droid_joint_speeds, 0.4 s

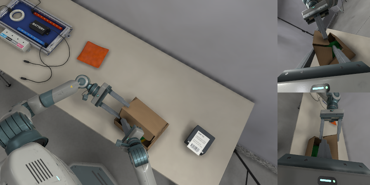R joints 25 21 -54 128 -146 65 -41, 459 110 976, 32 76 -57, 81 10 58, 0. L joints -1 33 -5 110 -79 63 -120, 495 160 965, 28 -93 -23, -65 0 -76, 79. Torso joints 825. Base. Camera 198 -164 2209, 32 26 -91, 75 -66 8

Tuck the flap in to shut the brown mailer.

[-0.03, 0.01, -0.01, -0.01, -0.03, -0.04, -0.02, 1.00, 0.41, 0.20, -0.28, 0.01, -0.20, 0.40, 0.12, 0.39, -0.002, 0.000, 0.000, 0.000]
